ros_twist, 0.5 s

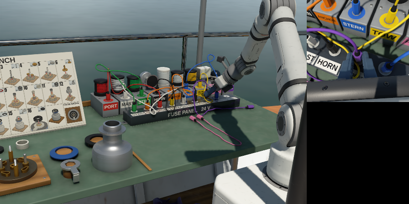R 725 -203 922, 64 30 -71, 42 -91 -1, 16. Camera -517 771 1429, 82 -46 -34, -48 -88 3

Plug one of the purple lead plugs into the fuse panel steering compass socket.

twist: {linear: {x: 0.001, y: 0.001, z: -0.035}, angular: {x: 0.00, y: 0.01, z: 0.00}}
gripper: {position: 0.000}
